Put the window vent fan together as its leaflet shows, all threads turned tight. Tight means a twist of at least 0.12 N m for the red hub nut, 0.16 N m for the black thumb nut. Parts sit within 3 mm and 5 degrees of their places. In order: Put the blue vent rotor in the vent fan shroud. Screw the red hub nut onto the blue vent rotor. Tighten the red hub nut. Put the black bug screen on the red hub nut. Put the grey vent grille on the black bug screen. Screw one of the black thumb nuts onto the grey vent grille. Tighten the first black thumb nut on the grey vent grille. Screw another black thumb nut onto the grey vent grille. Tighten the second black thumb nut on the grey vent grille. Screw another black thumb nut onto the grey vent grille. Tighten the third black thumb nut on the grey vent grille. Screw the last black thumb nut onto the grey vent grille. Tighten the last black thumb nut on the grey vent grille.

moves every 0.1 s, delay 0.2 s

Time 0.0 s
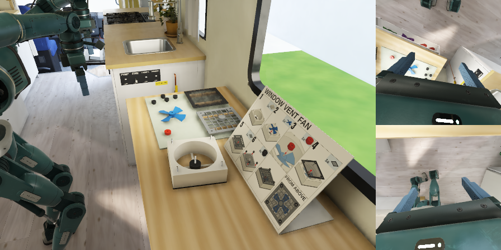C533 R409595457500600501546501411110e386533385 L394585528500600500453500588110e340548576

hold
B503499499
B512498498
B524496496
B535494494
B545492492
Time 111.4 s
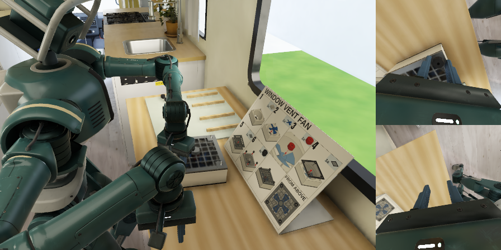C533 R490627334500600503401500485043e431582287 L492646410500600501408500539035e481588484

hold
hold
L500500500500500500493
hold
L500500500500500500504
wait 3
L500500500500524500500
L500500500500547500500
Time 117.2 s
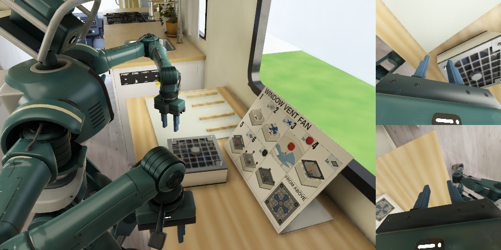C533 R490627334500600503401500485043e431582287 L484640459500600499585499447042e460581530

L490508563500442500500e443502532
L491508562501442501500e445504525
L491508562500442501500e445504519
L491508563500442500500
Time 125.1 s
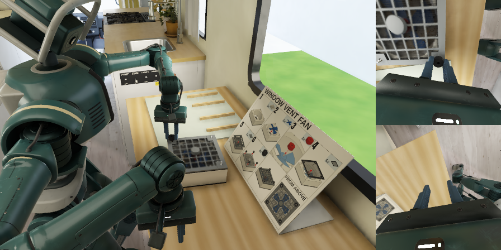C533 R490627334500600503401500485043e431583287 L486644448500600500401500511023e467589521

hold
hold
L500501500500524500500
L500501500500548500500
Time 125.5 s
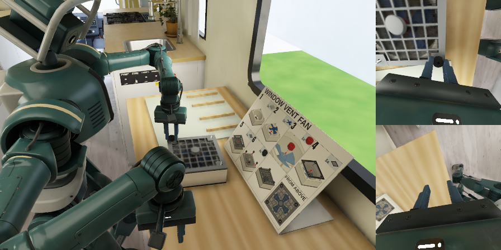C533 R490627334500600503401500485043e431582287 L486645448500600500401500511023e467588521

L500501500500558500500
L500501500500558500500e500496501
L500501500500559500500
L500501500500559500500
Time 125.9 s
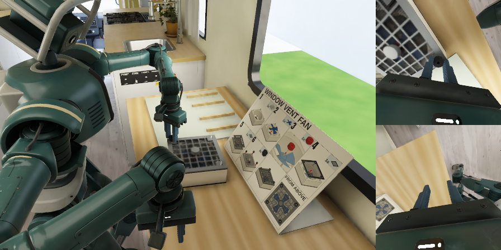C533 R490627334500600503401500485043e431582287 L486645448500600500428500569023e467589521

L500501500500558499500
L500501500500559499500
L500501500500559499500e500495500
L500501500500559500500
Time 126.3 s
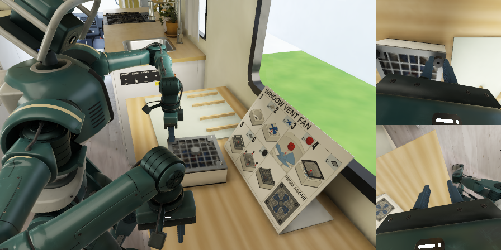C533 R490627334500600503401500485043e431582287 L486645448500600500506500600023e467588521

L500501500500559499500
L500501500500559499500
L500502500500558499500
L500502500500558499500e500497500
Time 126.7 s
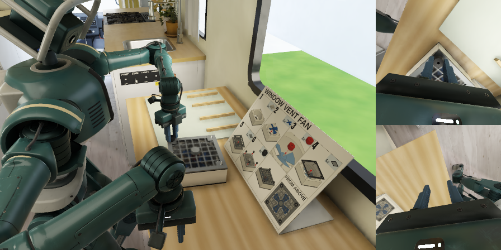C533 R490627334500600503401500485043e431582287 L486645448500600499580500559023e467586521

L500502500500558499500
L500502500500558499500
L500502500500558499500
L500502500500558499500
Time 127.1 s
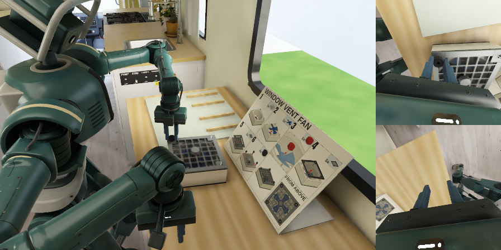C533 R490627334500600503401500485043e431582287 L486645448500600499597500477023e467586521

L500502500499559499500e499497502
L500502500499559499500
L500502500499558499500
L500502500499558499500
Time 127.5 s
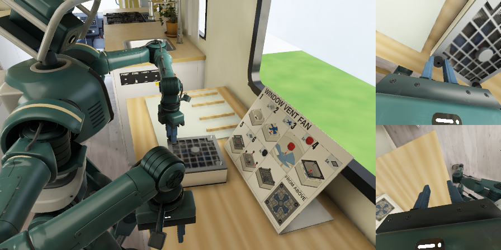C533 R490627334500600503401500485043e431582287 L486645448500600499546500411023e467585521

L500502500499558499500
L500502500499559500500e500499500
L500502500500558500500
L500502500500555500500
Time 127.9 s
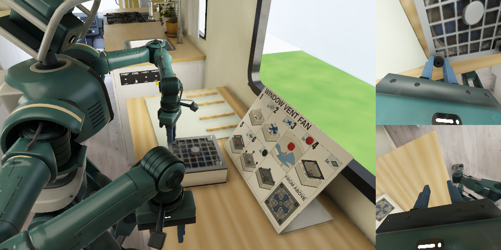C533 R490627334500600503401500485043e431582287 L486645448500600499462499407023e467585521

L500502500499540500500
L500502500499523500512
L500502500500510500500
L500501500
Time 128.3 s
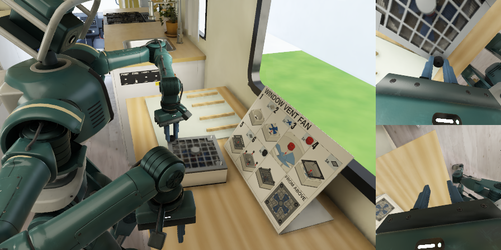C533 R490627334500600503401500485043e431582287 L486645448500600499412499452023e467585521

hold
hold
hold
L500500500500475500500e501498500
L500500499500450500500
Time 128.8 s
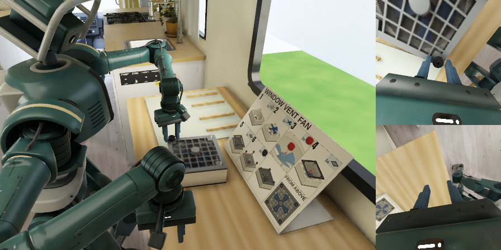C533 R490627334500600503401500485043e431582287 L486645448499600500410499457035e468585521

L500500499500440500500
L500500500500440500500e500500501
L500500501500439500500
L500500500500439501500
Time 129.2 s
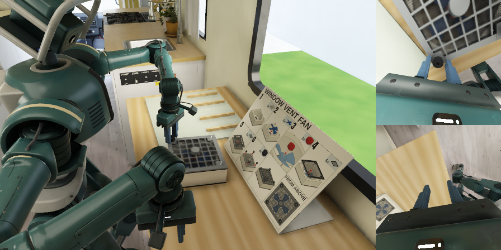C533 R490627334500600503401500485043e431582287 L486645448500600499458499409035e468585521

L500500500500440501500e500499501
L501500500500440500500
L500500500500440500500
L500500500500440500500
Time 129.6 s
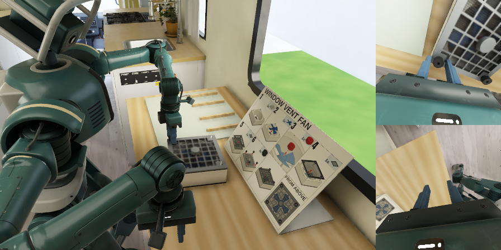C533 R490627334500600503401500485043e431582287 L486645448500600499545499411035e467585521

L500500500500439501500
L500500500500440501500e501500498
L500500500500439500500
L500500500500439500500
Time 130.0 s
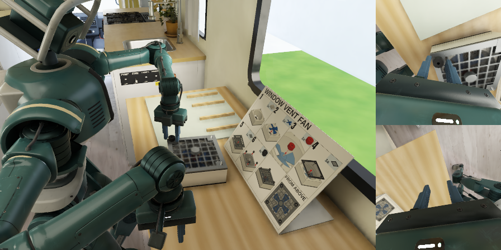C533 R490627334500600503401500485043e431582287 L486645448500600499595499469035e467586521

L500500500500439501500
L500500500500439501500e501500498
L500500500500440500500
L500500500500440500500
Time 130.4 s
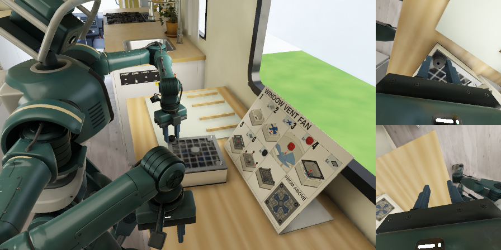C533 R490627334500600503401500485043e431582287 L486645448500600500583500556035e467587521

L500500500500440501500
L500500500500439501500e500502500
L500500500500439500500
L500500500500444500483
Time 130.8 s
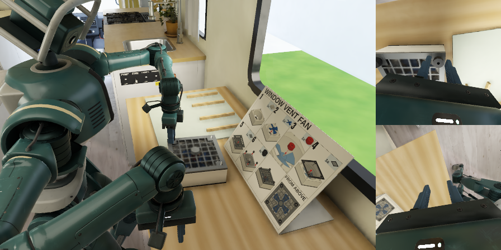C533 R490627334500600503401500485043e431582287 L486645448500600500497500600035e468588521

L500500500500465500500
L500500500500487500500
hold
L500500500500504500500
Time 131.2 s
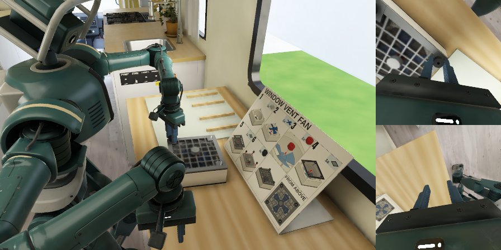C533 R490627334500600503401500485043e431582287 L486645448500600500437500578025e467589521

L500500500500525500500e500495501
L500500500500548500490
L500501500500559500500
L500501500500560499500
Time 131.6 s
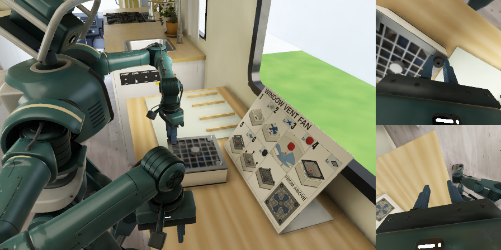C533 R490627334500600503401500485043e431582287 L486645448500600500458500591024e467588521

L500501500500560499500e500496500
L500501500500560500500
L500501500500561500500
L500501500500561500500
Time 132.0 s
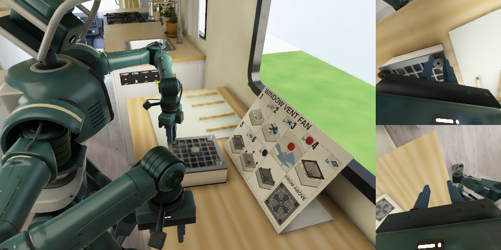C533 R490627334500600503401500485043e431582287 L486645448501600500544500590024e467587521

L500501500500560500500
L500501500500561500500e500495501
L500501500500560500500
L500501500500560499500
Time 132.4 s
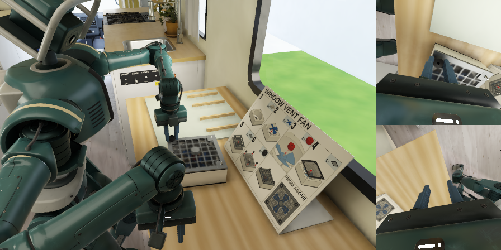C533 R490627334500600503401500485043e431582287 L486645448500600500598500521024e467587521

L500501500500561499500
L500501500500561500500
L500501500500560500500e500496501
L500501500500560499500
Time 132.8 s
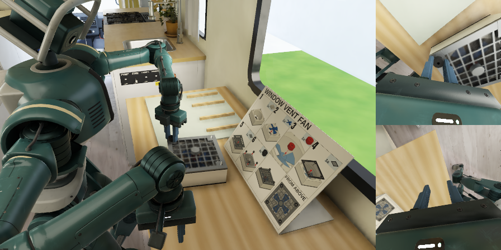C533 R490627334500600503401500485043e431582287 L486645448500600499577500436024e467586521

L500501500500561499500
L500501500499561500500
L500501500499560500500
L500501500499560499500e500498500
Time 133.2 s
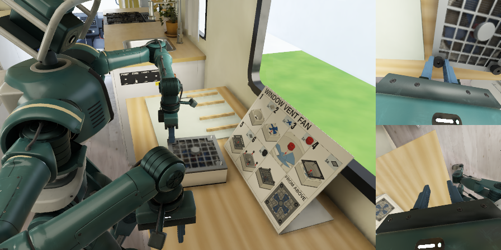C533 R490627334500600503401500485043e431582287 L486645448500600500509500400024e467585521

L500501500499561499500
L500501500500557500511
L500501500500536500500
hold
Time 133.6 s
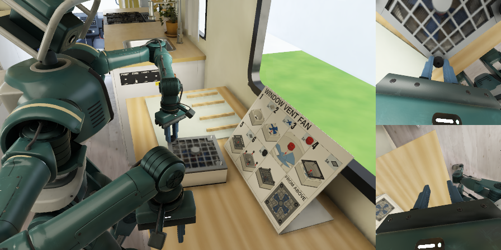C533 R490627334500600503401500485043e431582287 L486645448500600499428500431024e467584521

hold
hold
hold
L500500500500475500500
L500500500500450500500e500500501
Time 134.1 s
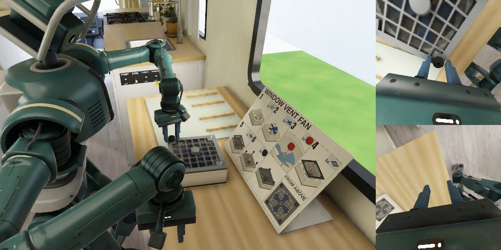C533 R490627334500600503401500485043e431582287 L486646448500600500410500456035e467584521

L500500500500441501500
L500499499500440501500
L500500500500440500500e500499500
L500500500500439500500
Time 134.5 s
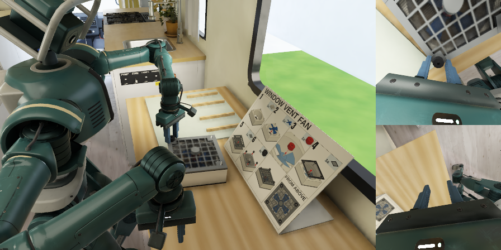C533 R490627334500600503401500485043e431582287 L486646448500600499449499414035e467585521

L501500500500439500500
L500500500500439501500
L500500500500440501500e500501500
L500500500500440500500
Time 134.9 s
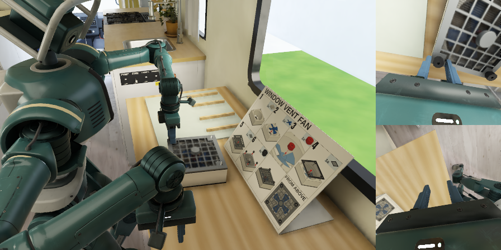C533 R490627334500600503401500485043e431582287 L486646448500600499535499406035e467585521

L500500500500439500500
L500500500500439501500e501500498
L500500500500440501500
L500500500500440501500
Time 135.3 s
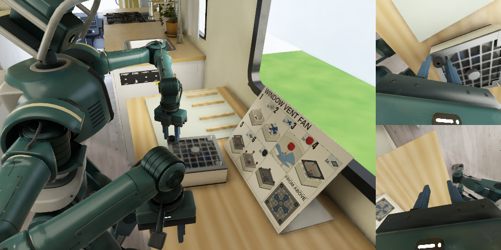C533 R490627334500600503401500485043e431582287 L486646448501600499595499469035e467586521

L500500500500440501500
L500500500500440500500e500502500
L500500500500439500500
L500500500500440501500e500499501
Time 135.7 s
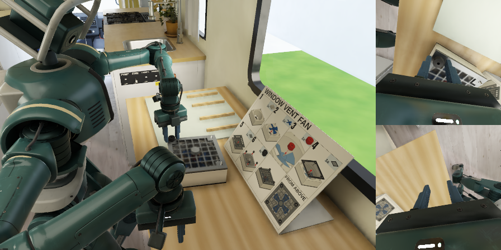C533 R490627334500600503401500485043e431582287 L486646448500600499583500555035e467587521

L500500500500440501500
L500500500500439500500
L500500500500439500500
L500500500500444501483
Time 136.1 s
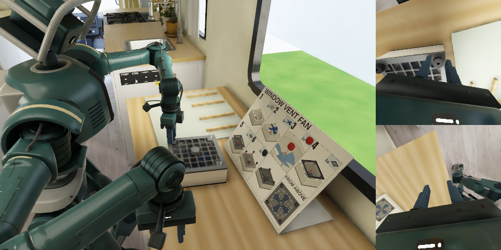C533 R490627334500600503401500485043e431583287 L486646448500600500509500600035e467587521

L500500500500465501500
L500500500500487500500
hold
L500500500500504500500
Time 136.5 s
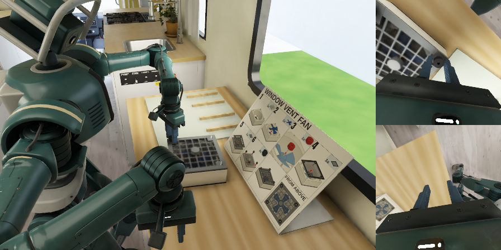C533 R490627334500600503401500485043e431582287 L486646448500600500439500579025e467589521

L500500500500525500500e500495501
L500500500500548499500
L500500500500558499490
L500500500500560500500
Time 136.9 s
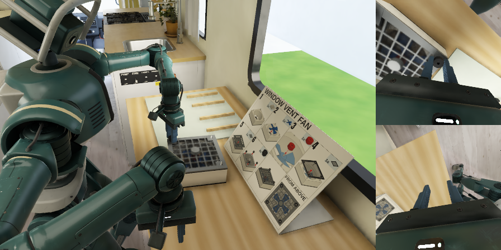C533 R490627334500600503401500485043e431582287 L486646448500600500450500586024e467588521

L500500500500561500500e500496500
L500500500500560500500
L500500500500560499500
L500500500500561499500
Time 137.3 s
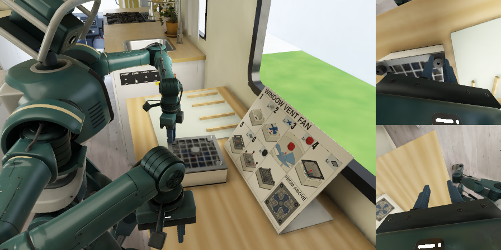C533 R490627334500600503401500485043e431582287 L486646448500600500535500594023e467587521

L500500500500561499500e500496500
L500500500500560499500
L500500500500560499500
L500500500500561499500
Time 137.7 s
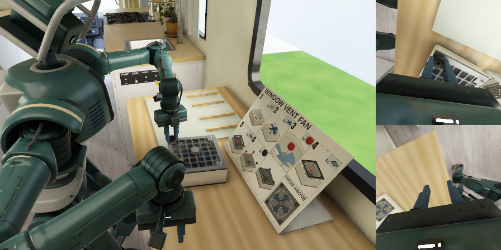C533 R490627334500600503401500485043e431582287 L486646448500600500595500531023e467586521

L500500500500561499500e500496500
L500501500500561499500
L500501500499560499500
L500501500499561499500
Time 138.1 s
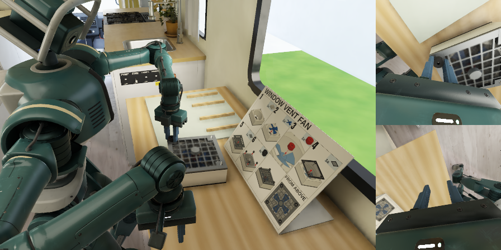C533 R490627334500600503401500485043e431582287 L486646448500600500584500445023e467586521

L500501500499561499500
L500501500499560499500e500497500
L500501500499560499500
L500501500499560499500
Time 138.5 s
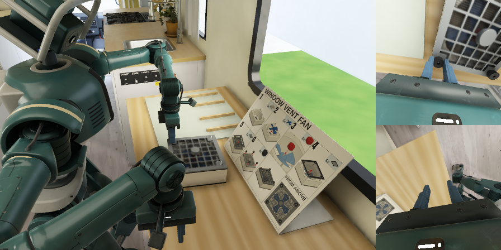C533 R490627334500600503401500485043e431582287 L486646448499600500509500400023e467585521

L500501500499561499500
L500501500499556500512e500499501
L500501500499536500500
hold
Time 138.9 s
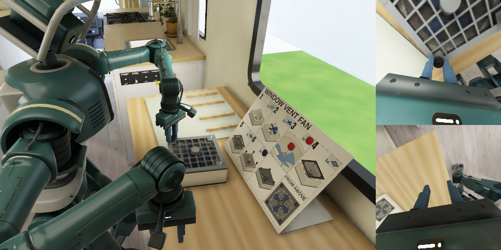C533 R490627334500600503401500485043e431582287 L486646448500600500428500430023e468585521

hold
hold
L500500500500500500500
hold
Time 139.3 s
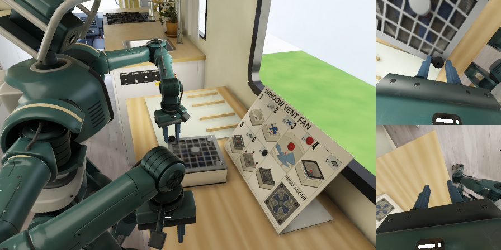C533 R490627334500600503401500485043e431582287 L486646448499600500410499456035e468584521

hold
L500500499500475500500
L500500499500451500500
L500500500500442500500e500499501
L500499501500440500500
L500499500500440500500
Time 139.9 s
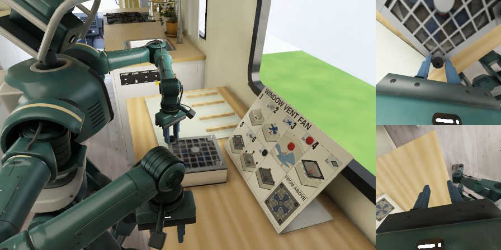C533 R490627334500600503401500485043e431582287 L486646448500600499430499428035e468585521

L500500500500441501500
L501500500500441501500e500499501
L501500500500440500500
L500500500500440500500
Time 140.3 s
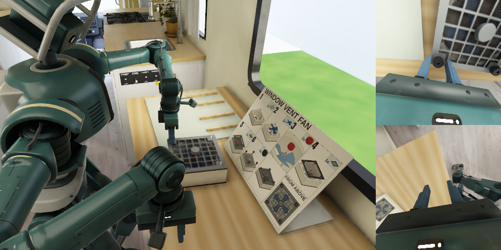C533 R490627334500600503401500485043e431582287 L486646448500600499522499403035e467585521

L499500500500441501500
L500500500500440501500
L500500500500440500500e501499498
L500500500500440500500
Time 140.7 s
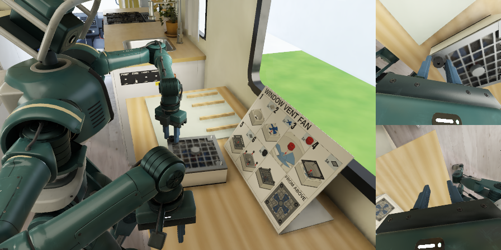C533 R490627334500600503401500485043e431582287 L486646448500600499590499456035e467586521

L500500500500441501500
L500500500500441501500
L500500500500440501500
L500500500500440500500e500501500
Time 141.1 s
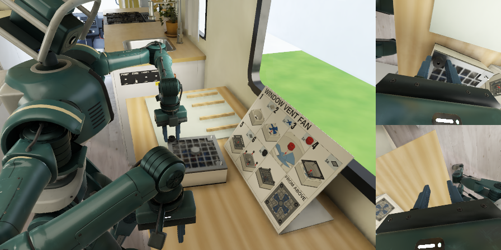C533 R490627334500600503401500485043e431583287 L486646448501600500591500542035e467586521

L500500500500440500500
L500500500500441500500
L500500500500441501500e500502500
L500500500500440501500
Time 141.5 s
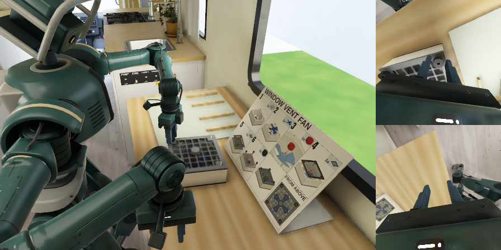C533 R490627334500600503401500485043e431582287 L486646448501600500525500597035e467588521

L500501500500440500500
L500501500500441500500e500501500
L500500500500441500500
L500499500500441500500
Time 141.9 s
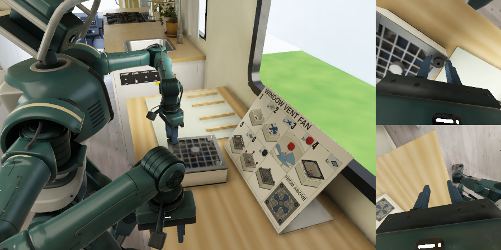C533 R490627334500600503401500485043e431582287 L486646448500600500450500587035e467589521

L500500500499444500483
L500500500500465500500
L500500500500487500500
hold
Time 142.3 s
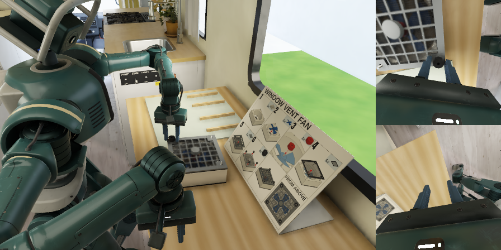C533 R490627334500600503401500485043e431582287 L486646448500600500402500518033e467590521

hold
L500500500500501500491
hold
hold
L500500500500524500500
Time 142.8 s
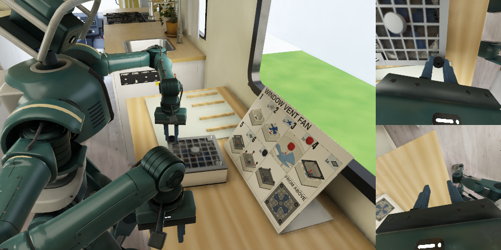C533 R490627334500600503401500485043e431582287 L486646448500600500400500507023e467590521

L500500500500548500500e500495501
L500500500500558500500
L500500500500559500500
L500500500500559499500
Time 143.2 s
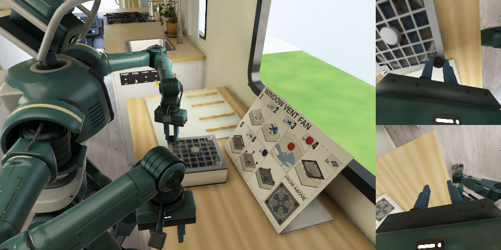C533 R490627334500600503401500485043e431582287 L486646448500600500409500541023e467590521

L500500500500559499500e500495501
L500500500500559499500
L500500500500559499500
L500500500500558499500
